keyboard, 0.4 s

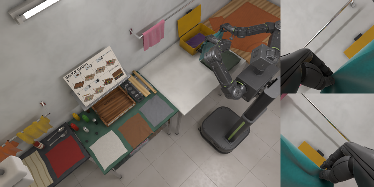R 567 1412 1374, -38 81 45, -52 -59 62, 0, tips 13 30 105, 19 43 106, 3 43 106, -11 38 102, -23 40 92. L 439 1413 1269, -38 81 44, 51 58 -63, 2, tips 12 -31 105, 16 -44 106, 3 -47 106, -11 -38 102, -23 -40 92. Base. Camera 1821, -9 87 48, 99 10 0

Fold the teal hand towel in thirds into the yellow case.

R> d5 r1 w3 x1 L> d6 r1 w3 x1
